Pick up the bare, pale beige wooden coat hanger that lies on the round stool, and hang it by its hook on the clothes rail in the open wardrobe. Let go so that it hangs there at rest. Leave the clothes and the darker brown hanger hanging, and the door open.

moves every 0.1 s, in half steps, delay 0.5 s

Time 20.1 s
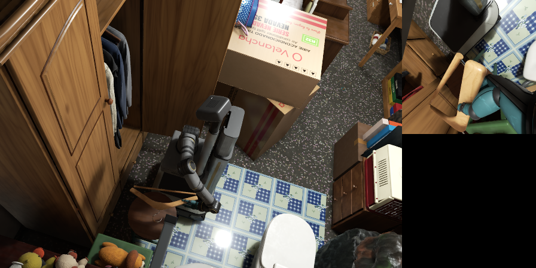C557 R550973421403500526500600500008t516527604i519548605m504547605e545900443

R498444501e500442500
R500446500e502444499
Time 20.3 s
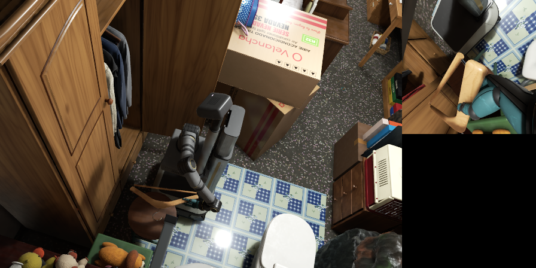C557 R550967421403500526500600500008t516527604i519548605m504547605e545893443

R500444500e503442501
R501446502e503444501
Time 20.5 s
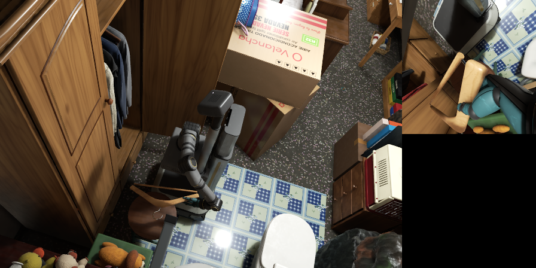C557 R550963421403500526500600500008t517527604i519548605m504547605e545890443

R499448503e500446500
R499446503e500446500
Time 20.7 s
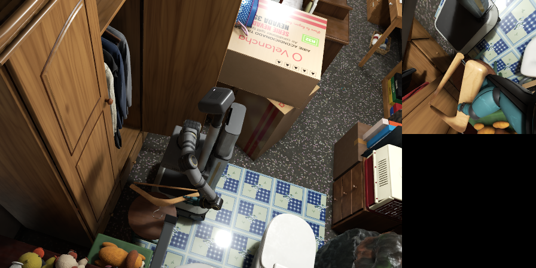C557 R550958421403500526500600500008t516527604i519548605m504547605e545885443

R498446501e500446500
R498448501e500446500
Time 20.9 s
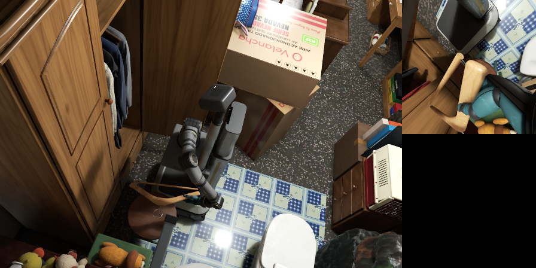C557 R550952421403500526500600500008t516527604i519548605m504547605e545878443

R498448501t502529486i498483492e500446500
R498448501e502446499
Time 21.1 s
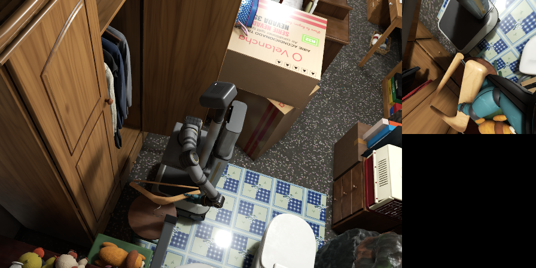C557 R550947421403500526500600500008t516527604i519548605m504547605e545873443

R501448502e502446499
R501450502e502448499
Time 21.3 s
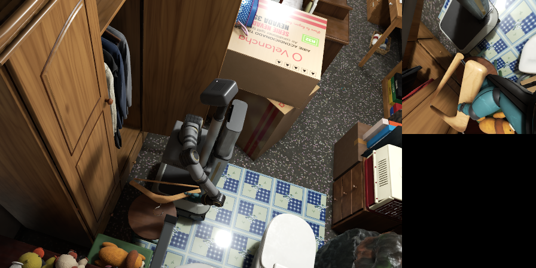C557 R550942421403500526500600500008t516527604i519548605m504547605e545868443

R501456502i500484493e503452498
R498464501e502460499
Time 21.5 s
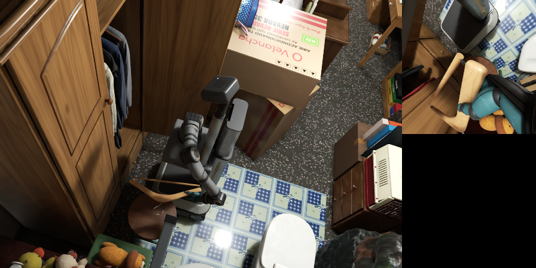C557 R550939421403500526500600500008t516527604i519548605m504547605e545866443

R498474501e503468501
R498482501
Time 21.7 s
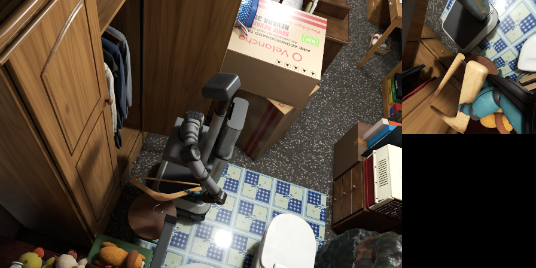C557 R550934421403500526500600500008t514527604i517548605m504547605e545861443

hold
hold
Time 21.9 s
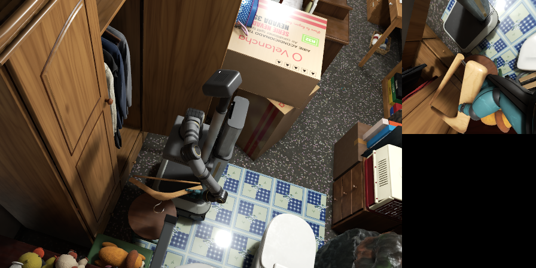C557 R550930421403500526500600500008t514527604i516548605m504547605e545856443

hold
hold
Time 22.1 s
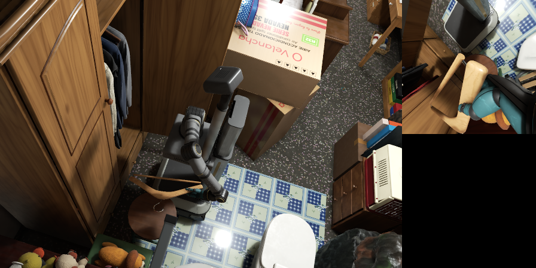C557 R550927421403500526500600500008t514527604i516548605m504547605e546852443

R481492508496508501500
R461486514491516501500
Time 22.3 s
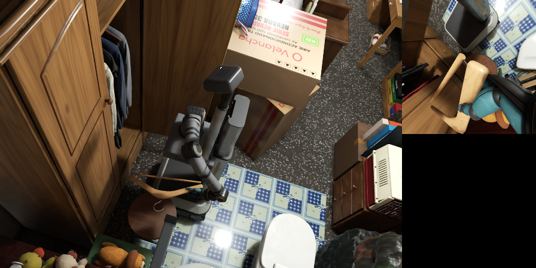C557 R550925421403500526500600500008t514527604i516548605m504547605e546850443

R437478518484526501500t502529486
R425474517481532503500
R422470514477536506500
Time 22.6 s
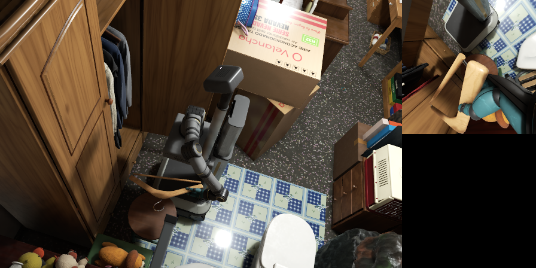C557 R550925421403500526500600500008t514527604i516548605m504547605e546850443

R427468510475538510500
R436464505475536512500e460468522
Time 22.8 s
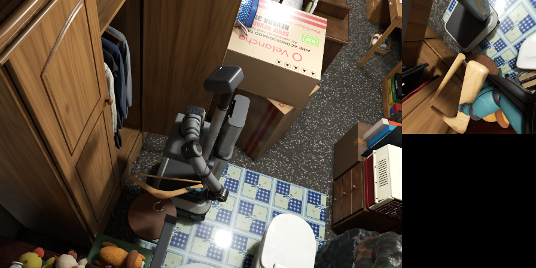C557 R548925421404500528500600498008t514527604i516548605m504547605e543848444

R440462500474536515500
R443458497472536516500
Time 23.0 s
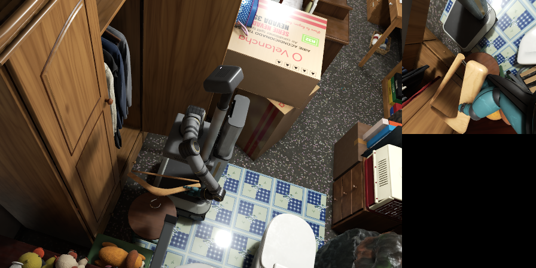C557 R545923423406501533500600495008t514527604i516548605m504547605e541847444

R444454499472536516500
R445448501472534516500
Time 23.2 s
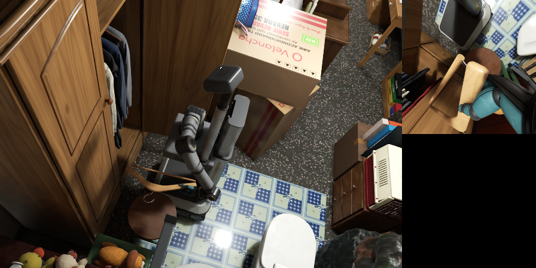C557 R538921424410503543498599489008t513527604i516548605m504548605e536843446

R445442504472534516500
R442432507473532518500
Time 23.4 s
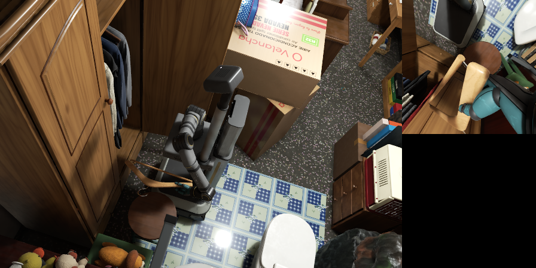C557 R532918425415504552493598481008t513527604i516548605m504548605e533840449

R441424513475532519500
R440412521477528520500
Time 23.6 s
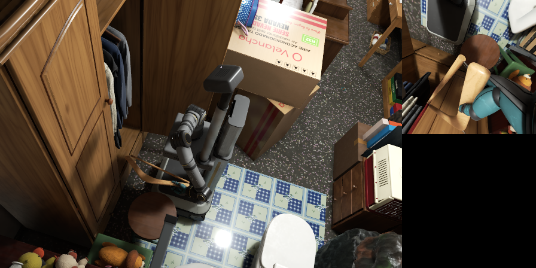C557 R526913425422505563485595473008t512527604i516548605m504548605e529836452

R439404531479526519500
R443394541481522518500e497428572
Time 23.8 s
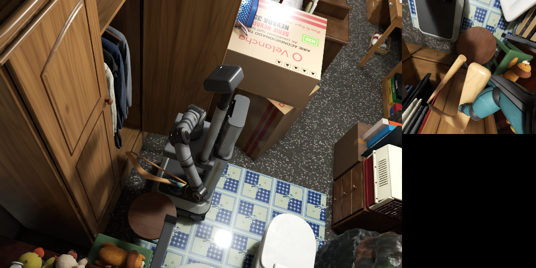C557 R523910425427507568479593468008t512527604i516548605m504548605e528834453

R449390549484518516500e506428580
R455386555486516514500
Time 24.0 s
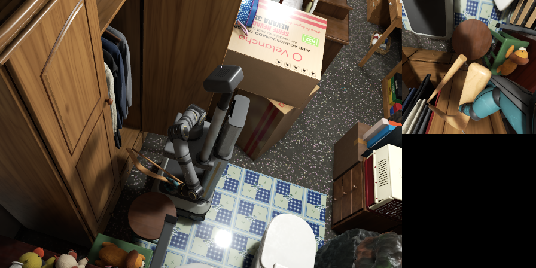C557 R517903426436511576469587462008t513527604i516548605m504548605e526827458

R462384559486514512500
R471384561486514507500
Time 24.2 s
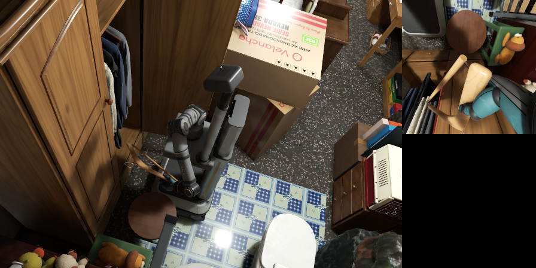C557 R512895428442513581461583459008t513527604i516548605m504548605e525821463

R477384563485512503500
R485386563483512497500
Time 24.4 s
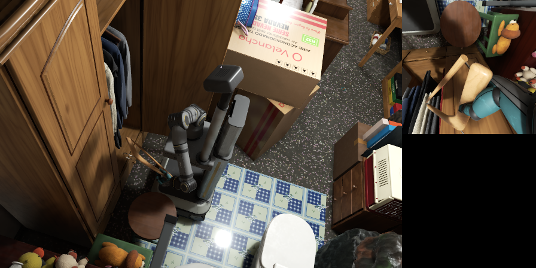C557 R507886432447515583455578457008t513527604i516548605m504548605e525815470

R490388564483510492500
R497392564481508489500
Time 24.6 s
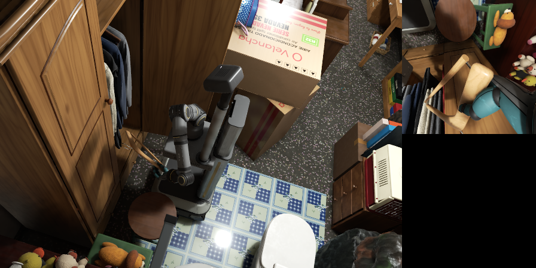C557 R504878435449517584451575456008t513527604i516548605m504548605e526812474

R502396564479504487500
R508400562479500487500
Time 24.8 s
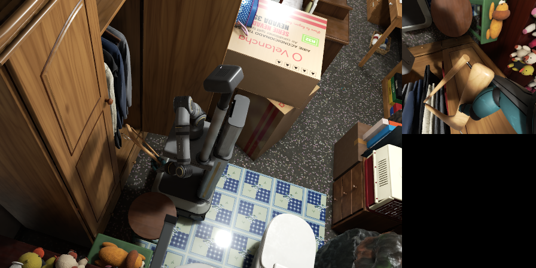C557 R501866441453521586447571454008t513527604i516548605m504548605e534803487

R512404562478494486500
R516408564478488488500
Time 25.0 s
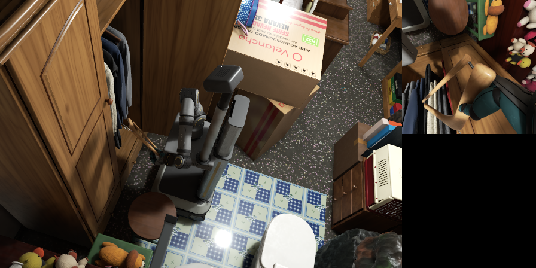C557 R500856447456526586446569452008t513528604i516548605m504548605e543798495

R521408563477480491500
R525408565478474496500
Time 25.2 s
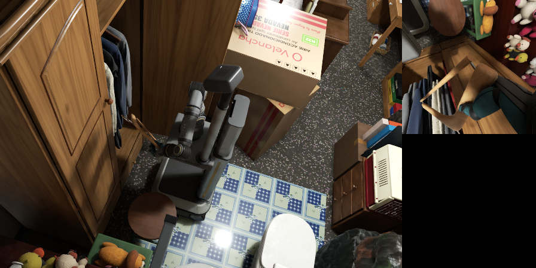C557 R499847453459533585448568449008t513528604i516549605m504548605e555797501

R529408565479470497500
R532412565481466503500
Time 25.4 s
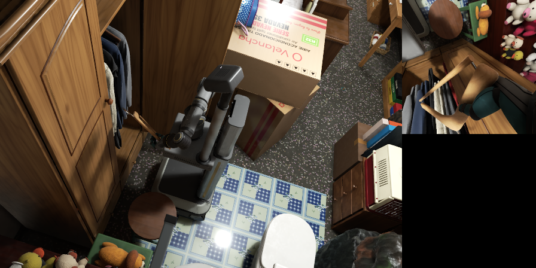C557 R500838458460540582451567444008t513528604i516549605m504548605e564798506

R535414563481464508500
R537420562480462513500
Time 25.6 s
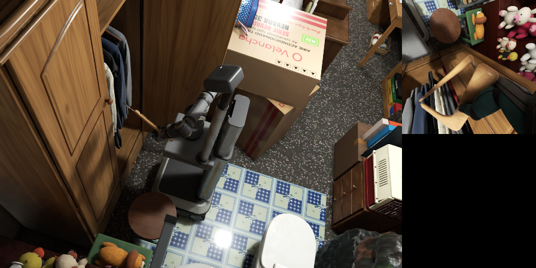C557 R502830463459548578456564437008t513528604i516549605m504548605e572800511

R539424558481464515500
R541428557482466519500
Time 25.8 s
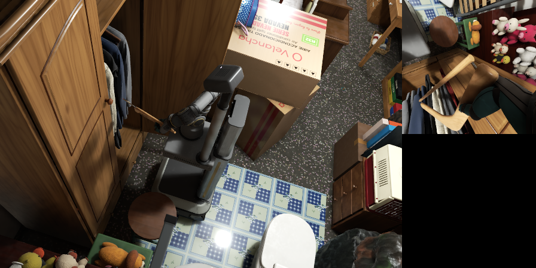C557 R504822468453554570462560429008t513528604i516549605m504548605e578803516

R543428553482470524500
R545426549483472528500
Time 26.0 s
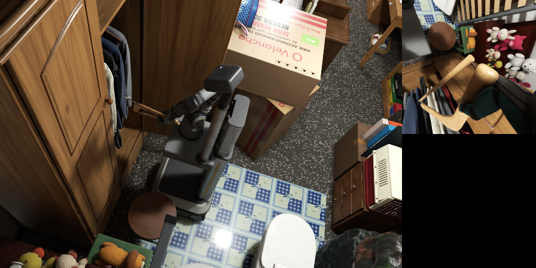C557 R506815473446558561470555422008t513528604i516549605m504548605e582806522

R549424544483476533500
R549424541484480537500
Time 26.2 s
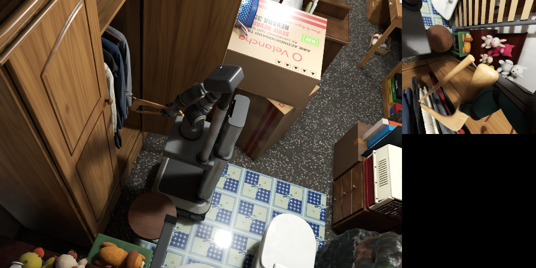C557 R510808478437559551477548415008t513528604i516549605m504548605e585810528

R546424539483486540500t502528486i501483492
R537426533485490542500
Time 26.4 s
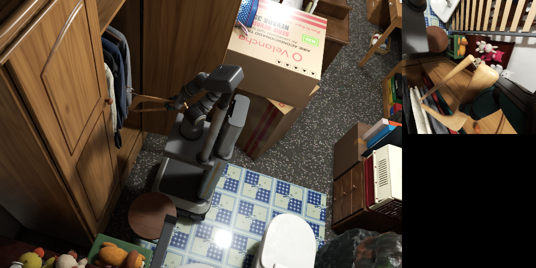C557 R513801483429558540484542411008t513528604i516549605m504548605e586813533

R522432529486492543500
R501440526490496546500
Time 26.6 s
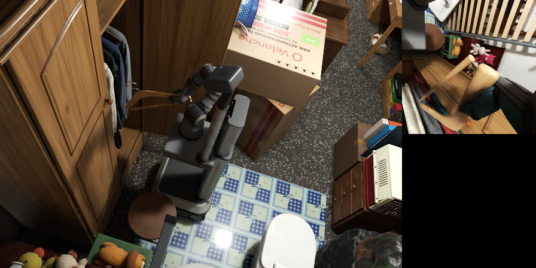C557 R516796486423555533487538408008t513528604i516549605m504548605e587815536

R482448524491500544500
R475464519494504538500
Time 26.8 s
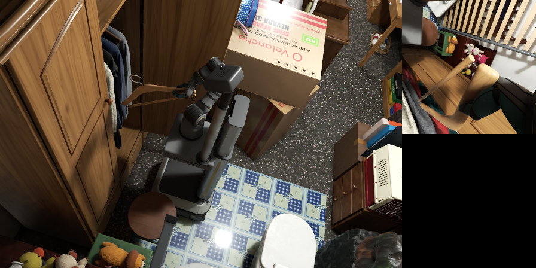C557 R521787490414546523490530405008t513528604i516549605m504548605e589820541

R476476514497504528500
R480488509498504518500
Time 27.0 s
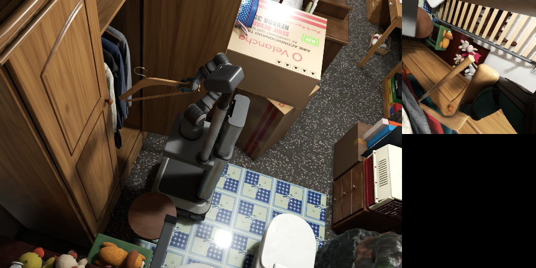C557 R523782492410539520490526404008t512528604i516548605m504548605e590821542

R484494506498502511500
R491498504498502508500
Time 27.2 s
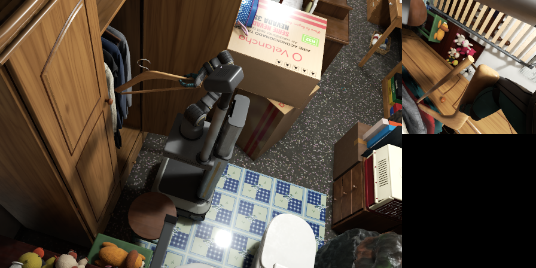C557 R524775495404524517488519403008t511528604i516548605m504549605e591825544

R495498503
R497500502t504527487i500483493m500491496
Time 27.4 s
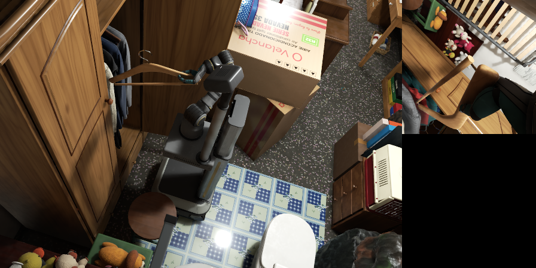C557 R522772496403516517486517402008t511528604i516548605m504549605e591826545

hold
hold
